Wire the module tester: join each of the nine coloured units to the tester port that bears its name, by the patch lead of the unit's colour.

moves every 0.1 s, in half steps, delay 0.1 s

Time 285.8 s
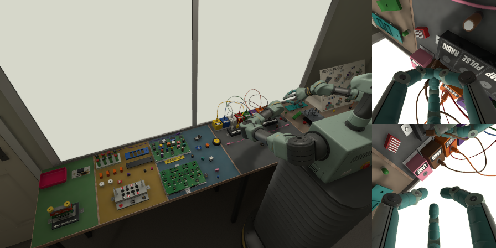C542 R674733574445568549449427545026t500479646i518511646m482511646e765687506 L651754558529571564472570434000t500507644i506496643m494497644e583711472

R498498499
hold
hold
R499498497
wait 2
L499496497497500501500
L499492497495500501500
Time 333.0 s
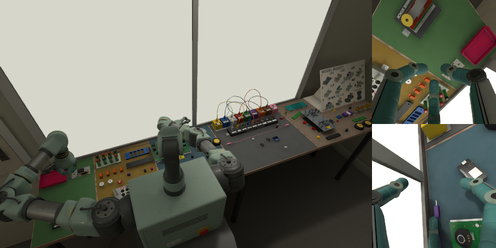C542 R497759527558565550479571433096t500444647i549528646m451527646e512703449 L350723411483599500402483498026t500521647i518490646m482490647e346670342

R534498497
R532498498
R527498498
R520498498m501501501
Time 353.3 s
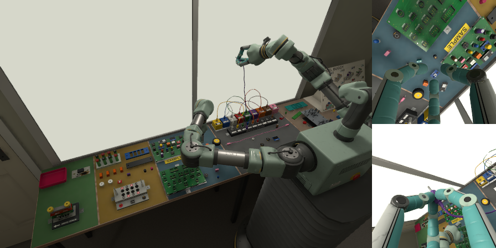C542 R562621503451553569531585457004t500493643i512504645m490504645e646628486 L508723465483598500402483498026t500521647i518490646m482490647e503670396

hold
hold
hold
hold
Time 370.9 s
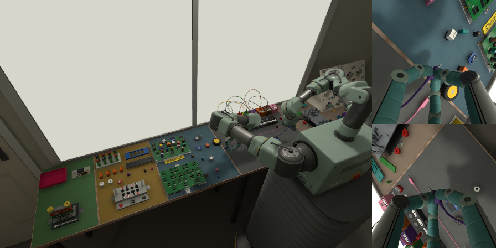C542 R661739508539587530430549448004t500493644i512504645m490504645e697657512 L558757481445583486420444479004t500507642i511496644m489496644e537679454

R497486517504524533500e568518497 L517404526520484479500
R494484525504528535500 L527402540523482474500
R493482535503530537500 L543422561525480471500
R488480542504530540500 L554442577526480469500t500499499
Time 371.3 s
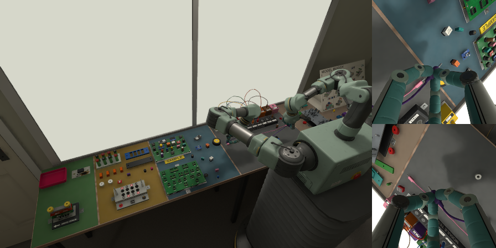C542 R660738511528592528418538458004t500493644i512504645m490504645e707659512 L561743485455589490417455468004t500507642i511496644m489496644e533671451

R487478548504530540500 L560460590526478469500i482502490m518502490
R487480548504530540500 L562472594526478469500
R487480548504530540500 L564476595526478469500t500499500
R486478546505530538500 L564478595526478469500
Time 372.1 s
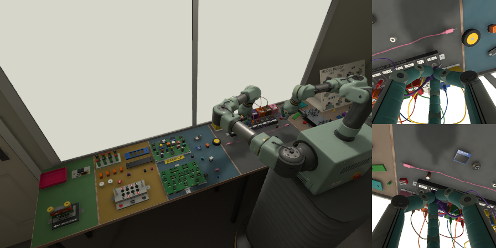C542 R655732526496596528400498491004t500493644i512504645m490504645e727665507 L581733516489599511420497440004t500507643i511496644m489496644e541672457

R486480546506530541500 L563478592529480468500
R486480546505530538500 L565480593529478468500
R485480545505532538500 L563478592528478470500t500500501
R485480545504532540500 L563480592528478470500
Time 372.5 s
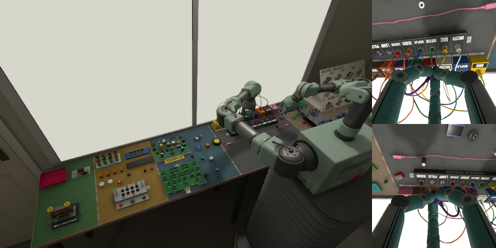C542 R652729534480592532403476508004t500493644i512504645m490504645e734669504 L593730532504597525429521433004t500507643i511496644m489496644e547676461

R485480545504530540500 L562478594529478468500
R485482545506530541500 L563480592529478468500
R483494543505530538500 L562486591529478468500t500500499
R481514542505530538500 L558498586528478470500
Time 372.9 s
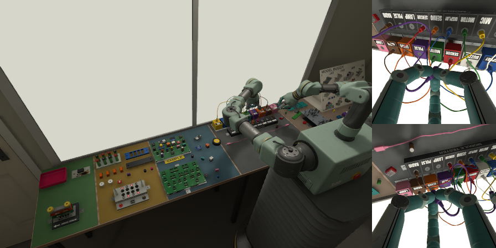C542 R650727542466586539414455523004t500493644i512504645m490504645e738672502 L604726548517590540444542429004t500507643i511496644m489496644e556681465

R479550539503528537500 L547526577528480470500
R477582535504526535500 L533556565528480470500
R476602528505524531500 L518580551525482473500t500501501
R477608523504520524500 L509588538521484477500
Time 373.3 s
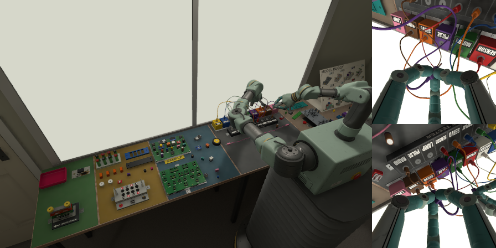C542 R646732550456577547430438535004t500493644i512504645m490504645e739681501 L612729563525579555461561431004t500508642i511496644m489496644e564688467

R480598518504514516500 L506584529514490485500
R482584515503508511500 L506574520508494491500
R484566511 L508560514
R486550508 L506546509503498499500t500493497i485506492m515506492
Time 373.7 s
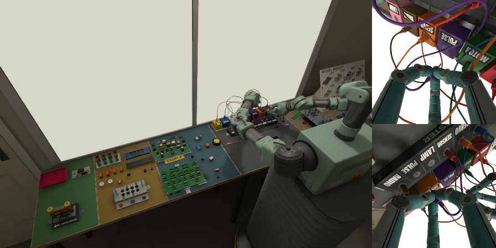C542 R643749554453571553441430540004t500493644i512504645m490504645e736695499 L614743569529571564472570434005t500508643i511496644m489496644e570699466

R489530503 L502526504
hold
Li484506492
Lm516506491
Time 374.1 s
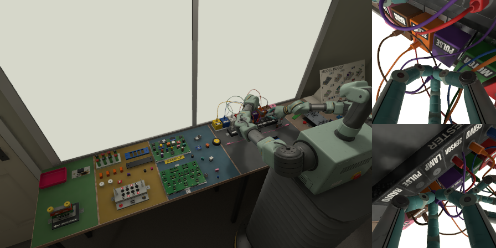C542 R641756556452570553442429540004t500493644i512504645m490504645e734699499 L615749571529571565473571435003t500506643i511497644m489497644e574701466

R499496497 Li484506491
Lt500494497
L500496496
hold
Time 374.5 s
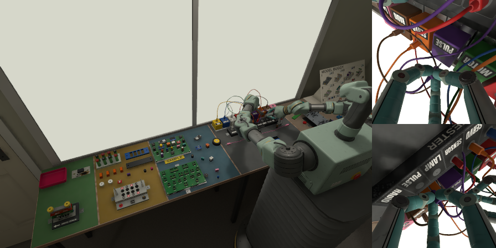C542 R641756556452570553442429540004t500493644i512504645m490504645e733699499 L615749571529571565473571435003t500506643i511497645m489497645e574701466

hold
R497496498
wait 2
R499496497
hold
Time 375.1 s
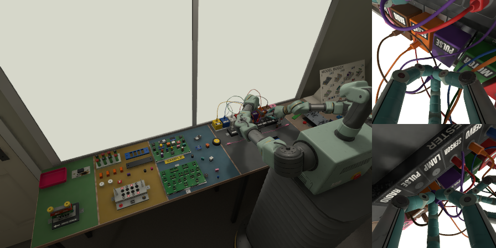C542 R641756556452570553442429540004t500493644i512504645m490504645e733699499 L615749571529571565473571435003t500506643i511497645m489497645e574701466

hold
R506496494 L504496493
R513496494 L511496493
R520496494501500503500 L517496491
R520496494 L520496491
R515496495
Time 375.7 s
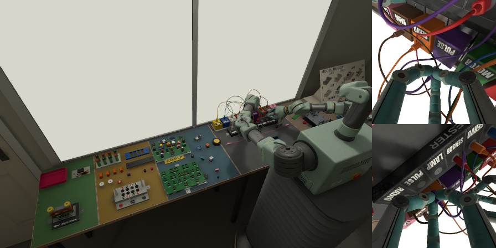C542 R643756556452570553442429540004t500493644i512504645m490504645e735699498 L616749571529571565473571435003t500506643i511497645m489497645e575701466

hold
Rt500507496i484493491m517492491
hold
Rt500507496
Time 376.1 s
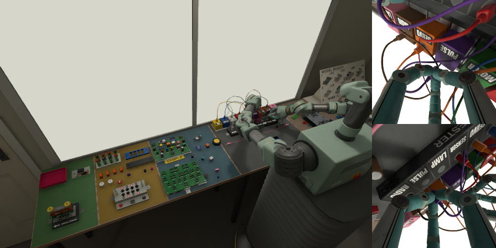C542 R645756555451569553443428540004t500493643i512504645m490504645e737699497 L618749571529571565473571435003t500506643i511497645m489497645e575701466

Ri483494491m517493490
L500496496
R500496496 L500496493
R501500494 L495498485499500502500
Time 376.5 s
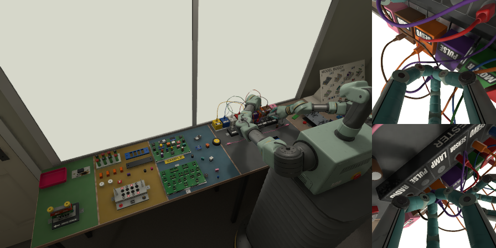C542 R644756555451569553443428540003t500495643i512503645m490502646e737699497 L618749571529571565473571435003t500506643i511497645m489497645e575702466

R502502489501500498500 L491500476
L489506475497500501500
L490512478
R498498496501500498500 L495512485
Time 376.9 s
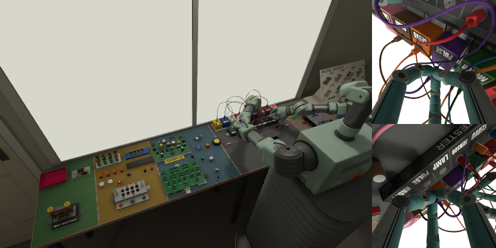C542 R645756554451569554442429540003t500495643i512503645m490502646e737699497 L617750568528571564473570434003t500506643i511497645m489497645e573702465

R499498497 L498508492
L502500501
L505496508
R500500493499500497500 L507496511
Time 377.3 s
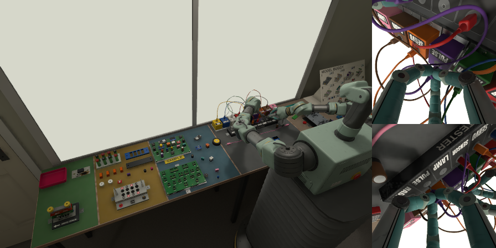C542 R645756554452569554442429540003t500495643i512503645m490502646e737699497 L617752568528572564473570434003t500506643i511497645m489497645e572704465

R501502491 L508496510
R500504493 L506496506
R498502499501500498500
R496502502 L498498499
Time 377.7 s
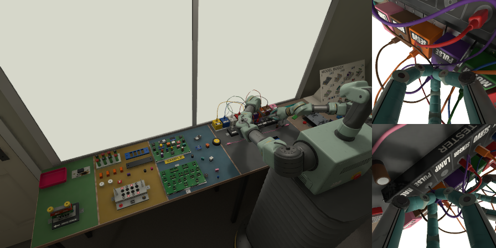C542 R645757554453570553441430540003t500495643i512503645m490502646e737699497 L618752570528572564473570434003t500506643i511497645m489497645e576702466

R495502504 L498498499
R496504502 L498502499
R498506499 L499506497
R499508497 L500508496
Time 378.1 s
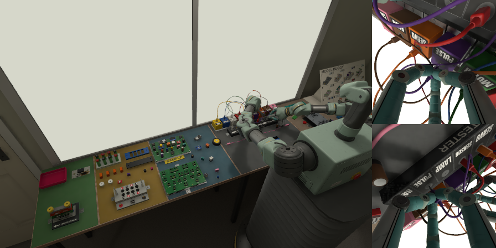C542 R645758555453570554441430540003t500495643i512503645m490502646e736700497 L618752571528572564473570434003t500506643i511497645m489497645e577702466

R499510497t500506497 L500512493
R499508497
L499506495
hold
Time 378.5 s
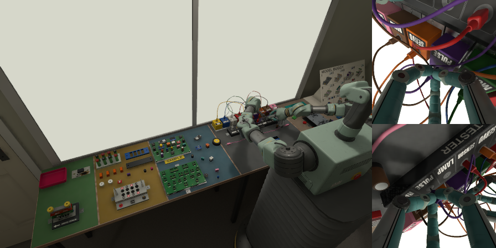C542 R645759555453570554441430540002t500496642i512503645m490503646e736701497 L618754570528571564473570434003t500505643i511497645m489496645e578703466

hold
hold
R499508497t500506497i482493490m518493489 L500506496t500489493i477510484m523511484
R499514497i481493489 L500512496t500487492i474512482m526512482
R499516497m519492488 L500514496
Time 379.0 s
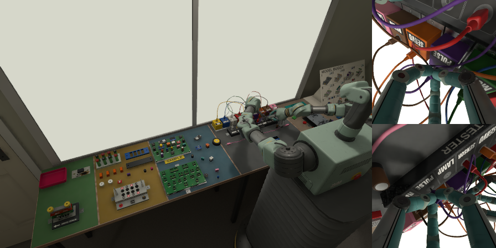C542 R645760555453570554441429539002t500496642i512504645m490503646e736701497 L618754570528571564473570434002t500505642i511497645m489497644e578703466

Rm518492489 Lt500487492i474512481
R499506497i482492490 L499506497
R499502497m518493489 L499502497t500488492i474512482
Rt500500499i487495493m513496493 L499500497t500494496i481508488m519509488
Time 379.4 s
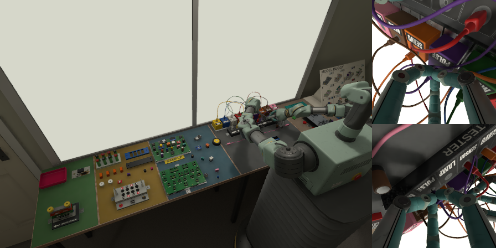C542 R645760555453569554441429539002t500497642i512505646m490503646e736702497 L618755570528571564473570434001t500504642i511497645m490496644e578703466

Rt500492503i496500498m502502498 Lt500505501i494501497m506501497
R499502497t500486505i503504501m495506501 Lt500513504i503495501m496496501
Rt500486505i504505501m495507501 Lt500514505i505494502m495494502
Rt500491502i504504501m495506501 Lt500512504i505493502m495494502
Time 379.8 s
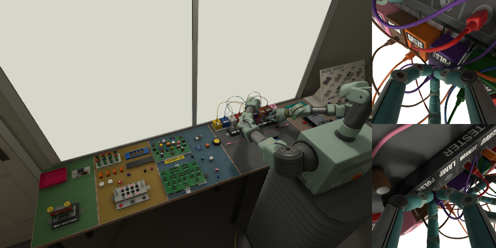C542 R645761555453570554441430540012t500487646i513507646m487506646e736702497 L618755570528572564473570434010t500511644i513495645m488494645e578703466

Rt500495501m496504501 L500496496t500505502m496496502
Rt500495501i501501500 Lt500505502i501499501m499499501
R499496497t500495502 L499494495i500501500m500501500
R498482499t500494502i499499500 L500482496t500505502
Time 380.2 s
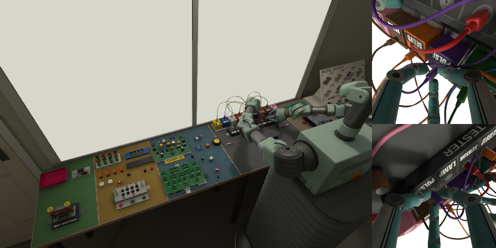C542 R645761555453570554441430540020t500485645i516510647m484510647e736702497 L618755571529572564473570434020t500516646i517490647m484490647e578703466

R498468499 L500470496t500505502
R497464501t500495502 L499466497t500505502
R496470500t500500501m500499500 L499470497t500500499i499500500
R497482498t500502500m501499500e495486509 Lt500498499
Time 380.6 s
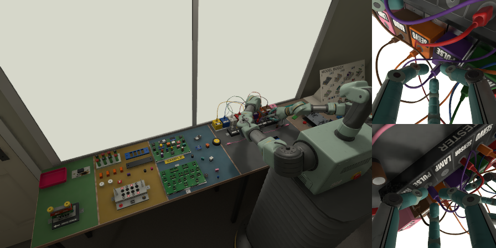C542 R645757555453570554441430540023t500479647i515509647m483510647e736700497 L618752571528572564473570434023t500521648i516491647m484491647e577702467

Rt500503499 Lt500497499
L499494495
Rt500506499i496498500m504498500 Lt500496500i496503500m504502500
Rm505497500 Lt500495500i495503500
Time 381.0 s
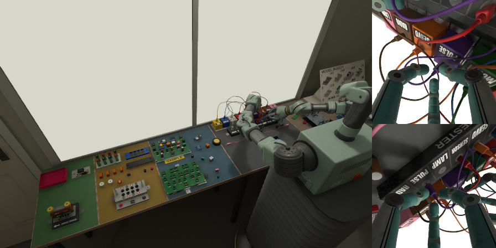C542 R644756555453570554441430540020t500482647i515509647m484509647e736698498 L618750571529572564473570434020t500518647i516491647m484491647e577701467

Rt500505500i495497500 Lt500495500m504502500
Rt500504500i495497500m505497500 Lt500495500i495503500m505503500
Rt500504500i495497500m505497500 Lt500495500i495503500
Rt500505500i495497500m505497500 Lt500500499i495503500m505503500
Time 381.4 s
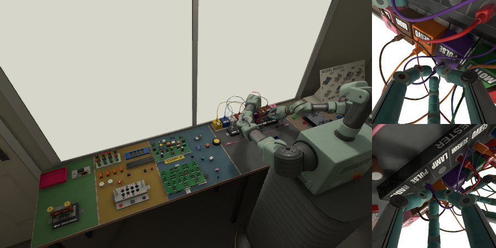C542 R644756555453570554441430540008t500488647i510506647m489506647e736698498 L618750571528572564473570434009t500513647i510494647m489494647e577701467

Rt500499500i499499499m505497499 Li494503499m505503499
Rt500509496i488493493m512493493 Lt500495498i493504496m506503497
Rt500518490i477486483m523486483 Lt500491497i490506493m509505494
Rt500522487i472485479m526485479 Lt500490497i489506493m510505494
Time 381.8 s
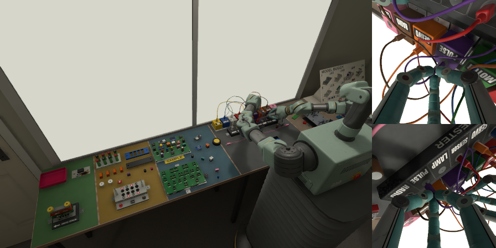C542 R644756555453570554441430540003t500491646i509504647m492504647e736698498 L618750571528572564473570434003t500510646i508496648m491496647e577701467

Rt500515491i477488484m522488484 Li488506493m511505494
R499502497t500510494i482490488m517491488 L499502495t500492496i487507492m512506493
R500506496t500511494m518490488 L499506495t500492496i486507491m513507492
R504510493t500512493i480489486m519489486 L498508492t500491495i485508490m514508491
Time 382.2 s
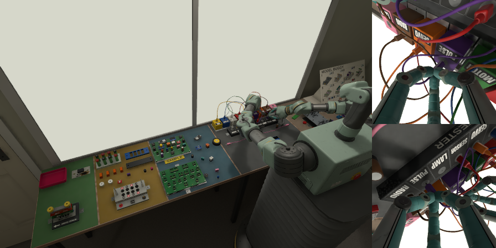C542 R644756555453570554441430540000t500495645i506504646m494503646e736698498 L618750571528572564473570434001t500507645i508496647m491496647e577701467

R507512492i480488485m520489485 L496510488t500491495i484509489m515508490
R507518492t500513492i479487484m521488484 L496516488t500490495i483510489m516509490
R506524494t500514491i478487483m522487483 L496524491t500490495i482510488m517509489
R503532495i477486482m523486482 L498532492t500490494i482511487m518510488
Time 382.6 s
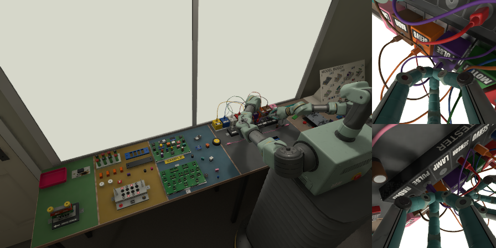C542 R645757554452569554441429539000t500495644i506504646m494504646e737699498 L618751570529571564473570434000t500505644i507495647m492496646e576702466

R502534497t500515490i476485481m524486481 L498534492t500492495i483511488m517509489
R503530495t500515490i475484480m525485480 L500528493t500496498i488508492m511507493
Rt500515490i475483479m526484479 Lt500500501i493506496m507505496
Rt500515490i474482478m527483477 Lt500501500m507506496
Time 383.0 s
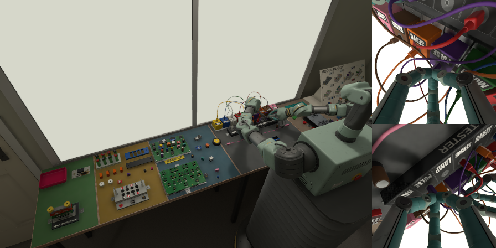C542 R645758554452568555442428538000t500497643i505506646m493506647e737701497 L617753569529570565473571435000t500504644i506493647m492493647e576704466

Rt500516489i473481477m528482476
Lt500499500
Lt500499500
R504522498 L499518497
R504516498 L499512497
R504508498t500512491i476483480m525484479 L499506497t500501500i495507496m506507496
R504504498t500501497i490491490m512491489 L499502497t500507501i502503498m499503498
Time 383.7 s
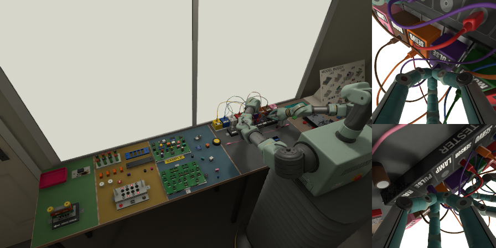C542 R645758554452568555442428538000t500498643i505506646m493506647e737701497 L617753569529570565473571435001t500505645i506492647m492492647e576704466

R502500497t500487502i506501498m495501498 L499500497t500514502i509498500m492499500
R502498497t500483503i513504500m489505500 L500498496t500515502i512496500m490497500
R503496495i514505501m487506501 Lt500510501i512496501m489496501
R500490496i513505502m490505502 L501490494i509497500
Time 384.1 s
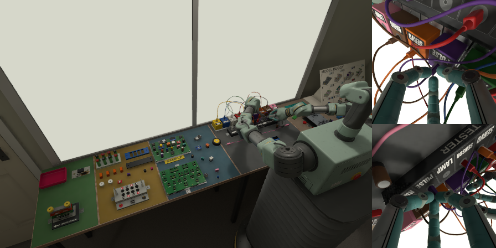C542 R645759554453570554441430540008t500488645i509507644m490506645e737700497 L617754570528572564473570434015t500516646i512491646m487492646e576704466

R502484492t500497501i504502501m496502501 L498484487t500502500i503499500m498499500
R507476485 L494476480
R516464477i498499500 L488464469i499501500m501500500e459490494
R525450466499498497500 L482450461499502502500
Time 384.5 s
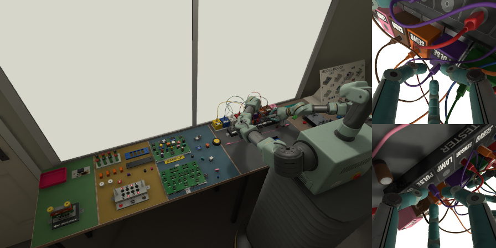C542 R646757554453570554441430540027t500479647i520511646m481510647e738699497 L617752569528572564473570434027t500521647i519489646m481489646e574704465

R537434455499496495500 L478432447498504503500
R545414445497492489500 L472418434494506506500
R549412443497488482500 L466412425490510513500
R543420451495482474500 L460420420483514520500
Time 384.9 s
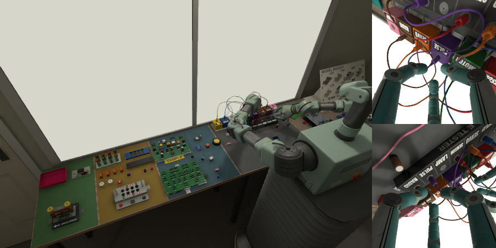C542 R651748548454571553439431539027t500479647i519510646m481510647e744693495 L614743562528573563471569434026t500522647i519490646m482489646e563701463

R532444466493478465500 L457444425479520527500
R519470484491476462500 L459472433475524529500
R509488496492474460500 L460494443474524531500
R503498502492474460500 L463504449474526531500
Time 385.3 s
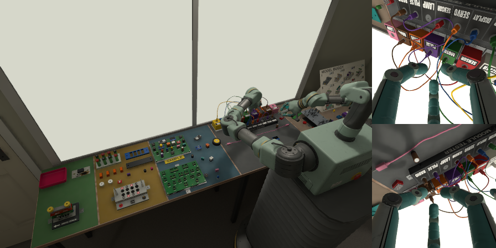C542 R658738541461580546424444534027t500479647i518510646m481510647e748683495 L607733549523582553456557431026t500522647i519490646m482489646e552692461

R502500504492472460500 L462506451473524533500
R503502502493474458500 L465506450473524533500
R503500502492474460500 L463506449473524533500
R502502501493474458500 L465506450474524531500
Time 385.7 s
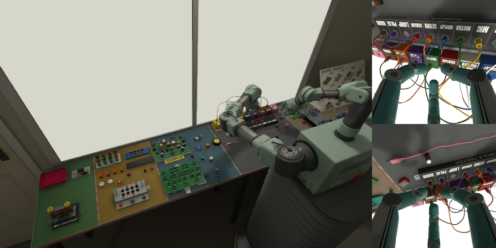C542 R659738542474589536410464523027t500479647i518510646m481510647e741678500 L601735541514592538438538431026t500522647i519490646m482489646e551685462

R502500504493474461500 L463508449474524531500
R502502504493474461500 L465508450474524531500
R502502504493474461500 L465510450473524533500
R502502504492474460500 L465508450473524533500
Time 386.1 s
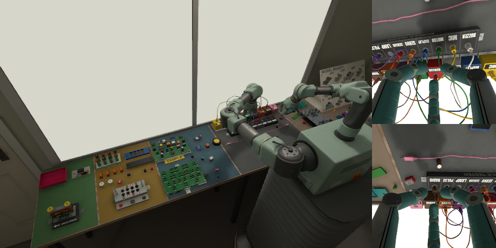C542 R660739542490595530401486510027t500479647i518510646m481510647e733674505 L595736533501597523424516437026t500522647i519490646m482489646e552680463

R502502501493474458500 L465508450475524534500
R502502501493474458500 L465508450476524532500
R502502501493474458500 L465508450476524532500
R503502502493474461500 L463510449474524531500
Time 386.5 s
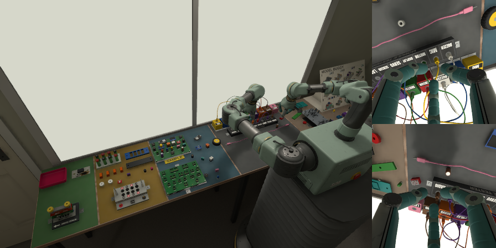C542 R661740543508596525401509495027t500479647i518510646m481510647e723671509 L589738525485598510415492448026t500522647i519490646m482489646e553677464

R503502502493474461500 L463510449474524531500
R503504502493474461500 L466512449474524531500
R507514500492474460500 L465524446474524531500
R514534492492476460500 L463542442474524531500
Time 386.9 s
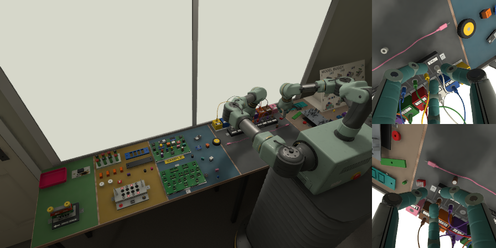C542 R662741544526594523407530480027t500479647i518510646m481510647e713669511 L582740517468595499412470462026t500522647i519490646m482489646e555674465

R525558485492476463500 L461562441477522530500
R534576479495480466500 L464578443480518525500
R536576480497484475500 L471576452486514519500
R529566480497488482500 L478562463489510514500
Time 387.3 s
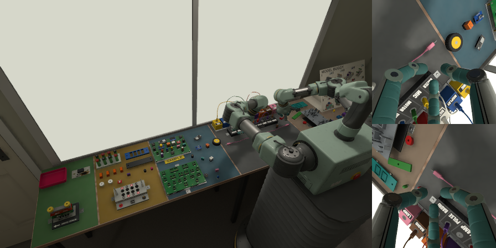C542 R666749543542588524419548466027t500479647i518510646m481510647e706673512 L576749508452587492415452478026t500522647i519490646m482489646e556678465

R520544486499492490500 L487540476
L492518486
R504506493
L498500496500500500500
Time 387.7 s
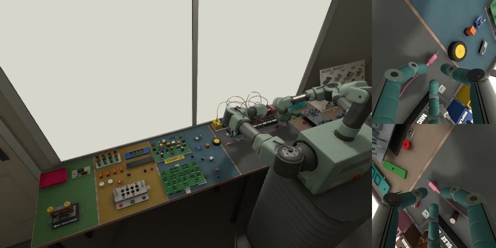C542 R670758541548584525425554461027t500479647i518510646m481510647e705679512 L573757504446584490418445485026t500522647i519490646m482489646e556683465

L499498497
hold
R501498498501500498500 L499498497
R503500502502498497500 L496502495500500504500
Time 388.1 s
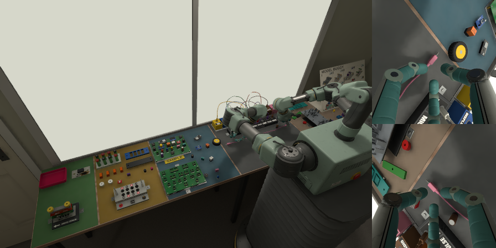C542 R671758540548584525425554461027t500479647i518510646m481510647e705679512 L573758504446584490418445485026t500522647i519490646m482489646e556683465

R507504504504494493500 L490506494498500508500
R512512512507490488500 L482516491496500514500
R518518516510486483500 L473522491497500517500
R521522520510484480500 L471526490498500520500
